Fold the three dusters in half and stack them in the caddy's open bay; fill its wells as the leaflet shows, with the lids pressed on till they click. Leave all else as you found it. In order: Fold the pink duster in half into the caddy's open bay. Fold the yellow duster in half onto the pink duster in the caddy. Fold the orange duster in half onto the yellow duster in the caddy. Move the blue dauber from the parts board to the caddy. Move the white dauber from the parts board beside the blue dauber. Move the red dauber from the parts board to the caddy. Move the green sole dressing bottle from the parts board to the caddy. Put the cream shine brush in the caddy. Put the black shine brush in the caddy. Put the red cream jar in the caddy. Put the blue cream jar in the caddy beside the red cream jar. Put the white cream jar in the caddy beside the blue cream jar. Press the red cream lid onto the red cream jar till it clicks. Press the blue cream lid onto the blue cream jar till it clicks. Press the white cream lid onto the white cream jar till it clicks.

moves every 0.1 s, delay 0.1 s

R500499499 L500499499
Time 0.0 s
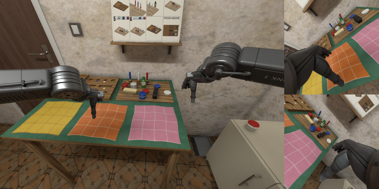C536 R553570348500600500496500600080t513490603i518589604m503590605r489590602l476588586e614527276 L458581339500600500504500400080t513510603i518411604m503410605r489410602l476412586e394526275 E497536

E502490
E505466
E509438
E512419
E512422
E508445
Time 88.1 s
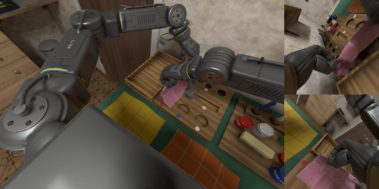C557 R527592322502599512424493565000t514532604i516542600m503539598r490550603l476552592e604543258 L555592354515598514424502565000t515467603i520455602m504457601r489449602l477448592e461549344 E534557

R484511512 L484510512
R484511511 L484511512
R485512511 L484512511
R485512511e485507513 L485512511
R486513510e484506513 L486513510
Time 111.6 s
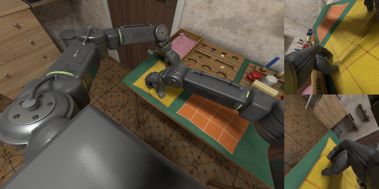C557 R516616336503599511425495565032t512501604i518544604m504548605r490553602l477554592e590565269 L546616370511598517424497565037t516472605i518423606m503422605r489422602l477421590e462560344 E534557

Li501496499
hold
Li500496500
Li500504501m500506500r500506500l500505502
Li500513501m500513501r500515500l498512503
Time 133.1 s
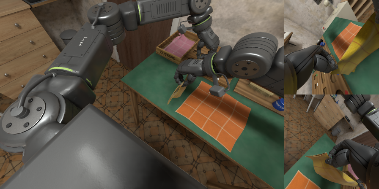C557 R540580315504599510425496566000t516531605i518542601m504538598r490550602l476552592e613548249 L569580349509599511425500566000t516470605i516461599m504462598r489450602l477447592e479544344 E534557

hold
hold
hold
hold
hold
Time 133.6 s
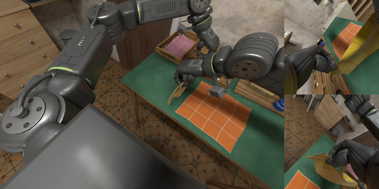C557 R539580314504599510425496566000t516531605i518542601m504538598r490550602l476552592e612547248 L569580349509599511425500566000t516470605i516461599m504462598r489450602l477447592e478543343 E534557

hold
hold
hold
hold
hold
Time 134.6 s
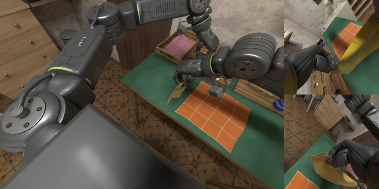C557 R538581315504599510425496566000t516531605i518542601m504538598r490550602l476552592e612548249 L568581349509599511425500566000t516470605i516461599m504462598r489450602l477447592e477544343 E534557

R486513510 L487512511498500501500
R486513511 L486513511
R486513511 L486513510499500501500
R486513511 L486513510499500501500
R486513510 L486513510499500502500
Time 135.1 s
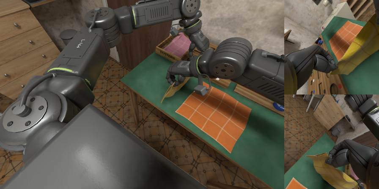C557 R533587320504599510425496566000t516531605i518542601m504538598r490550602l476552592e607551255 L562587354508599509425500566000t516470605i516461599m504462598r489450602l477447592e473548344 E534557

R486513510500499500500 L486513511
R486513510 L486513511499500501500
R485513510 L486513511499500501500
R486513510 L486513510
R486513510 L486513510
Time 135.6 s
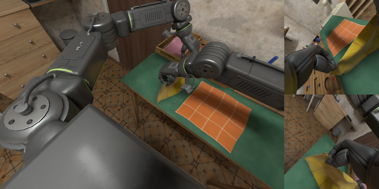C557 R527593325504599509424497565000t516531605i518542601m504538598r490550602l476552592e601554261 L557593359506600507425500566000t516470605i516461599m504462598r489450602l477447592e470551344 E534557

R486513510501500500500 L487513510e495505500
R487513510 L486513510e494504500
R486513510 L486513510e495505500
R487513510 L486513510e495506500
R486513510 L486513510
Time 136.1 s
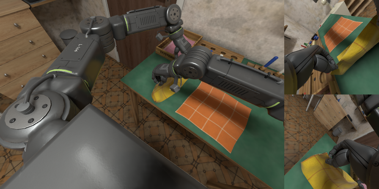C557 R521598330504599510424497565000t516531605i518542601m504538598r490550602l476552592e596557266 L551599364506600507425500566000t516470605i516461599m504462598r489450602l477447592e467553344 E534557

R486514510 L487513510
R486514510 L487513510
R487513510 L487513510
R486512510e484505509 L486513510
R486512510e484504509 L485512510
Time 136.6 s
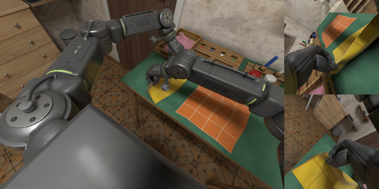C557 R516604334504599510424497565000t516531605i518542601m504538598r490550602l476552592e591560269 L546604369506600507425500566000t516470605i516461599m504462598r489450602l477447592e465555344 E534557

R486512511 L485512510
R486512511 L485511511
R486511511 L486511511
R485511511 L486511511
R485510511 L485511511
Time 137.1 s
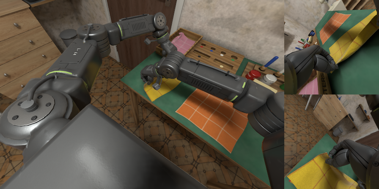C557 R510610340504599510424497565000t516531605i518542601m504538598r490550602l476552592e582563273 L539610374506600507425500566000t516470605i516461599m504462598r489450602l477447592e463559344 E534557

R485510511 L485509511
R484509511 L484509511
R485508511 L484508511
R487506509 L487506509
R490505507 L490504507
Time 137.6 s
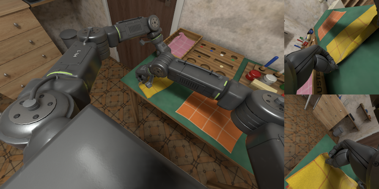C557 R504613345504599510424497565000t516531605i518542601m504538598r490550602l476552592e575565276 L534614379506600507425500566000t516470605i516461599m504462598r489450602l477447592e462560343 E534557

L495502503
hold
hold
hold
hold
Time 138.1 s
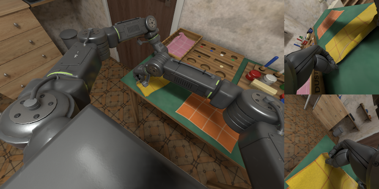C557 R501615347504599510424496565000t516531605i518542601m504538598r490550602l476552592e572566277 L531615381506600507425500566000t516470605i516461599m504462598r489450602l477447592e462561343 E534557

R500499499 Lt500499500i501496504m500491507r500493500l500493500
Li501484506m500487506r501489501l501485500
Li500484506m500487505r501487501l502489500
Li500486504m500489502r500487501l502493500
Li500486502m500488502r499487500l501496500
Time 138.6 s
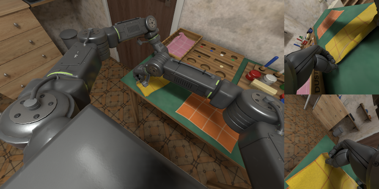C557 R501615347504599510424496565000t516531605i518542601m504538598r490550602l476552592e572566277 L531615381506600507425500566006t516469605i517449605m504451604r490440603l478436592e463561343 E534557

Li500488500m500488501r499489499
Li500489500m500488501l500497500
Li501489499m500488500l499497500
Lm500488500l499497500
Ll499497500
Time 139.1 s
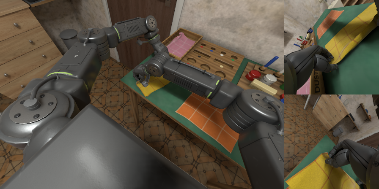C557 R501615347504599510424496565000t516531605i518542601m504538598r490550602l476552592e572566277 L531615381506600507425500566026t516469605i517429606m504432606r489426602l478430592e462561343 E534557

Ll500497500
Ll500496499
Ll499496499
hold
hold
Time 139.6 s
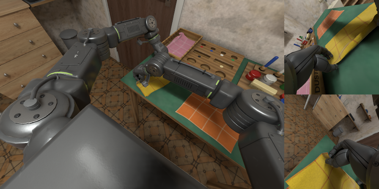C557 R501615347504599510424496565000t516531605i518542601m504538598r490550602l476552592e572566277 L531615381506600507425500566030t516469605i518426605m504426605r489426602l477426592e462561343 E534557

hold
hold
hold
L499499498499500499500
L496499498497499498500
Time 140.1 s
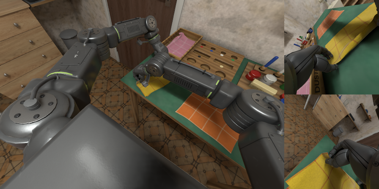C557 R501615347504599510424496565000t516531605i518542601m504538598r490550602l476552592e572566277 L531615381506600507425500566030t516469605i518426605m504426605r489426602l477424591e462561343 E534557

L495500499496499498500
L496501499
L498502499
L500502498
L501502498
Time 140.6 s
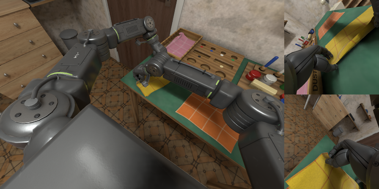C557 R501615347504599510424496565000t516531605i518542601m504538598r490550602l476552592e572566277 L530616381507600503424504565030t516469605i518426605m504426605r489426602l477424591e462562343 E534557

L501502498
Lt499499499
Lt499498498
L500501499t498498498
Lt498496497
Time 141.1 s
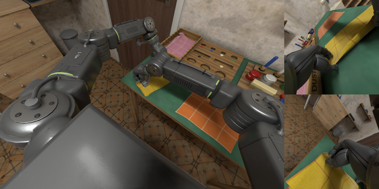C557 R501615347504599510424496565000t516531605i518542601m504538598r490550602l476552592e572566277 L530616382507600503424504565031t516469605i518426605m504426605r489426602l477424591e463562343 E534557

Lt498493496
L500500498t499496499
L500501498t501502502
hold
Lt502504503
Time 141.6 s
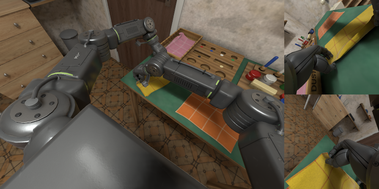C557 R501615347504599510424496565000t516531605i518542601m504538598r490550602l476552592e572566277 L530616381508600503424504565027t514465603i518426605m504426605r489426602l477424591e463563343 E534557

Lt501503502
hold
Lt500503501
Lt500503500i500506500m500505500r500506500l499499499
Lt499504499i500513501m499512501r500513501l496505502
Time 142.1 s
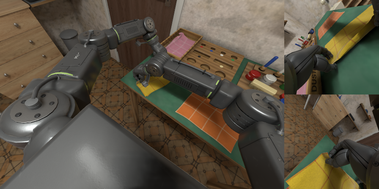C557 R501615347504599510424496565000t516531605i518542601m504538598r490550602l476552592e572566277 L530616382508600503424504565027t515466604i518426605m504426605r489426602l477424591e463563343 E534557

Lt499506499i501508502m499510502l496508502
Lt499503498i501508501m499510501r500512500
Lt501501501i501509501m500512500r500512499
Lt502499502i500511500m500513499
Li500511500m500513499
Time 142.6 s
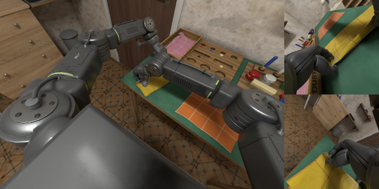C557 R501615348504599510424496565000t516531605i518542601m504538598r490550602l476552592e572566278 L530616381508600503424504565021t514470603i519435608m503437607r489444602l473435594e463563343 E534557

Lt501498501i499513499m500510498
Li499514499
Li499515498
Li499516497
hold
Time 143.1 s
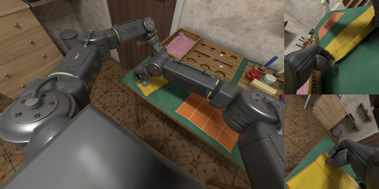C557 R501615348504599510424496565000t516531605i518542601m504538598r490550602l476552592e572566278 L530616381508600502424505565012t516469605i518439608m503450605r489448602l473435594e463563343 E534557

hold
hold
hold
hold
hold
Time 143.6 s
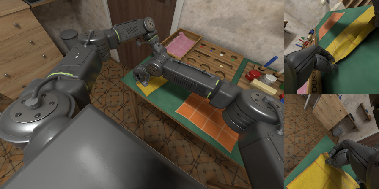C557 R501615348504599510424496565000t516531605i518542601m504538598r490550602l476552592e572566278 L530616381508600502424505565009t516469605i518445607m503450605r489448602l473434594e463563343 E534557

L499502500
hold
hold
hold
L498501500
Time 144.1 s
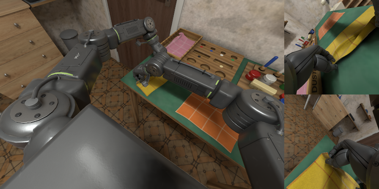C557 R501615348504599510424496565000t516531605i518542601m504538598r490550602l476552592e572566278 L530616381508600502424504565008t516469605i518446607m503450605r489448602l473434594e463563343 E534557

hold
hold
hold
hold
hold
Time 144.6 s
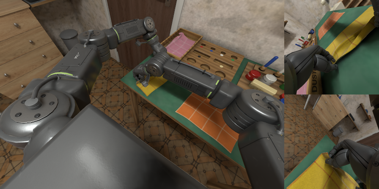C557 R501615347504599510424496565000t516531605i518542601m504538598r490550602l476552592e572566277 L530616381508600503424504565007t516469605i518448607m503450605r489448602l473433594e462562343 E534557

L499501500501500501500
L500501499501501502500
L500500499
hold
L499500500
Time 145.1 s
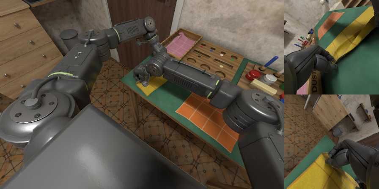C557 R501615347504599510424496565000t516531605i518542601m504538598r490550602l476552592e572566277 L530616381507600503425503566007t516469605i518449607m503450605r489448602l473433594e463562343 E534557

hold
hold
hold
hold
Lt501497499i500503499m500501500r500501500l500498499
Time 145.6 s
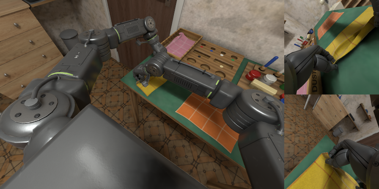C557 R501615347504599510424496565000t516531605i518542601m504538598r490550602l476552592e572566277 L530616381506600503425503566006t516469605i518449607m503450605r489448602l473433594e463562343 E534557

Lt502489496i500510496m501509496r500502500l500497499
Ll499499500
Li499510496l499498500
L500499498i499509496
Lm500504498l500500499
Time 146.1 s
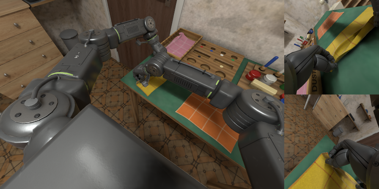C557 R501615347504599510424496565000t516531605i518542601m504538598r490550602l476552592e572566277 L530616381506600503425502566000t517465604i518452605m504456603r489450602l473433594e463562343 E534557

Li499509495
Li499510495
Ll499497499
Li500511494
hold
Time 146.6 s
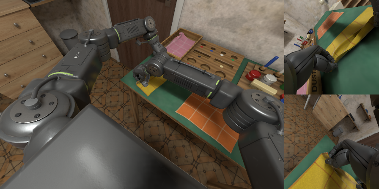C557 R501615347504599510424496565000t516531605i518542601m504538598r490550602l476552592e572566277 L530616381506600503425502566000t517465604i517453604m504458602r489450602l474435594e463562343 E534557

Li500511495
hold
hold
R501496498 L501495498501500500500
R502492497 L503491497e500493500
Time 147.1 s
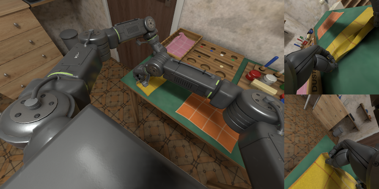C557 R501615347504599510424496565000t516531605i518542601m504538598r490550602l476552592e572566277 L530616381506600503425502566000t518466604i518454604m504459601r489450602l473434594e463562343 E534557

R503486496 L504485495502500500500e498488502
R504482495 L505481494502499500500e498486503
R505480494 L506478493502499500500
R507479493 L508477492502499500500
R508480492 L509478491
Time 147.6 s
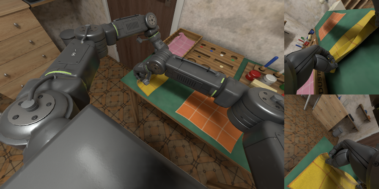C557 R503610346504599510424496565000t516531605i518542601m504538598r490550602l476552592e574563277 L532611380506600506424501565000t518466604i518454604m504459601r489450602l473434594e461558344 E534557

R509480491 L510479491
R510481490 L511480490
R511481490 L511481490l499498500
R509485491 L510484491
R507488493 L507488493l500499500
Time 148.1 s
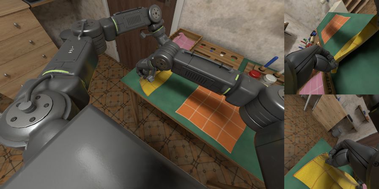C557 R507601343504599511424496565000t516531605i518542601m504538598r490550602l476552592e581559275 L536601376506600507424500565000t518466604i519454604m504459601r489450602l473433594e461554344 E534557

R504493495 L504493495l500501500
L502496497l501502500
hold
Ll501503500
Ll501504500
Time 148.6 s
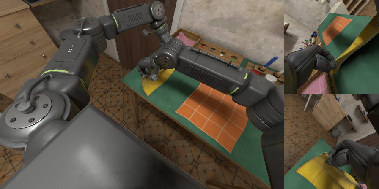C557 R508599341504599510424496565000t516531605i518542601m504538598r490550602l476552592e582558274 L538599375506600507424500565000t518466604i519454604m504459601r489450602l473434594e461553344 E534557

Ll501505500
R501496497 L501497497l501504500
R503492496e504492499 L503492496501500500500l502504499
R506485494e507489498 L506485494502501499500
R509479491 L508479491l501503499
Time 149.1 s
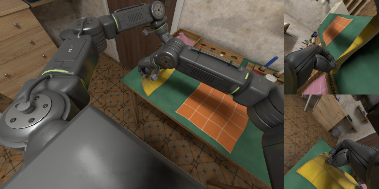C557 R508598341504599510424496565000t516531605i518542601m504538598r490550602l476552592e583556274 L538598375506600507424500565000t518466604i519454604m504459601r489450602l475441593e461552344 E534557

R511475489 L511475489502501498500l501504499
R513475488 L512475487502500499500e502488501
R515477486 L515476486502500498500e505487500
R517480485 L517480484
R519483482 L519483482501500499500
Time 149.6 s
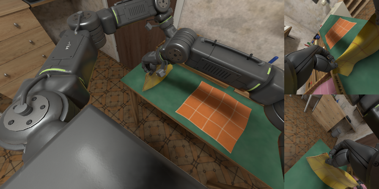C557 R513589337504599510424496565000t516531605i518542601m504538598r490550602l476552592e588552272 L542589371508599510425500566000t518466604i519454604m504459601r489450602l477445592e461549344 E534557

R521486481 L521487481
R522489480499500500500 L522489480
R523492480 L523492480
R523494480 L523493479
R523494479 L523494479
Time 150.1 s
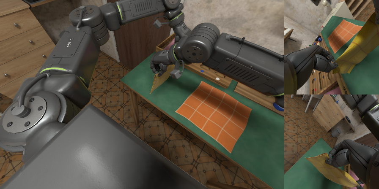C557 R521583330504599510424496565000t516531605i518542601m504538598r490550602l476552592e596549266 L551584364509599511424500566000t518466604i519454604m504459601r489450602l477445592e465546344 E534557

R523494479 L523494479
R523494479 L523495479e518496499
R523495479 L523495479e517493498
R523495479 L523495480e519495498
R520496481 L520495481e518496498
